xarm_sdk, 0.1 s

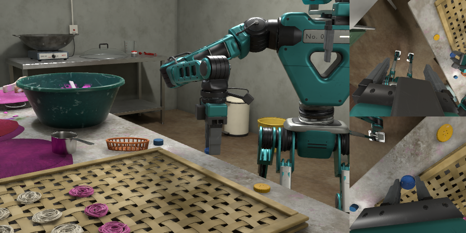R 441 -327 73, 0 0 -100, 95 30 0, 39. L 452 -9 316, 0 0 -100, 0 -100 0, 94. Camera 1484 -244 405, -96 -17 -23, -18 98 1
right.set_servo_cartesian([441.2, -326.6, 72.9, 179.8, 0.0, 107.5])
right.set_gripper_position(354)
left.set_servo_cartesian([452.4, -9.0, 316.3, 180.0, 0.0, 0.0])
left.set_gripper_position(850)

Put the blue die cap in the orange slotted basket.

right.set_servo_cartesian([425.6, -355.8, 73.9, 179.8, 0.0, 98.0])
right.set_gripper_position(309)
left.set_servo_cartesian([452.3, -9.1, 316.4, 180.0, 0.0, 0.0])
